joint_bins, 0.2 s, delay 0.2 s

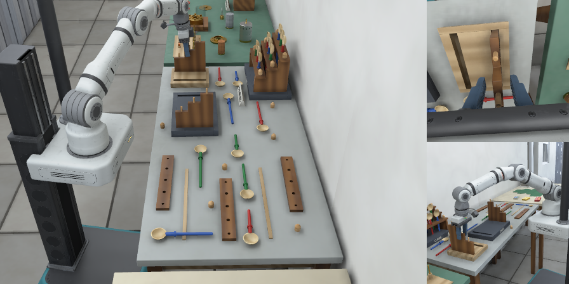R joints -74 58 49 -7 70 66, 284 704 978, 13 2 -99, -19 98 0, 40. Torso joints 517. Base. Camera 722 -1274 1969, -12 79 -60, 99 16 0

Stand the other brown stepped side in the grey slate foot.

128 128 128 128 128 128 0 128 128 128 128
